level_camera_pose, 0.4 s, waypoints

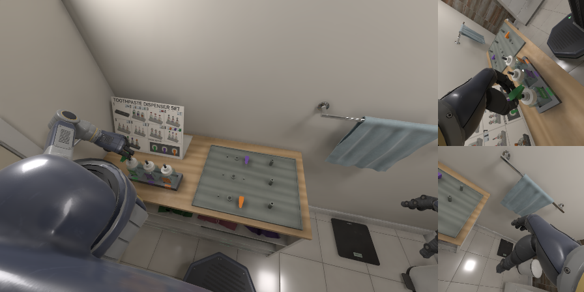R 491 437 105, 0 100 0, 36 0 93, 96, tips 15 -12 123, 21 106 124, 4 106 125, -13 107 122, -28 104 102. L -419 586 440, 4 96 27, -97 -2 23, 17, tips 16 -31 124, 24 -63 125, 7 -63 125, -10 -43 56, -22 -42 51. Base. Head 26 50. Camera 773, 0 77 64, 100 0 0
R623609276500600500536500593096t500500500i500500500m500500500r500500500l500500500 L395646360504596527403498523017t500500500i500500500m500500500r500500500l500500500 B500500500 E500500

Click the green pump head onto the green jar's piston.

L395647360504596527403498523003t500495499i500503499m500502499r500501500
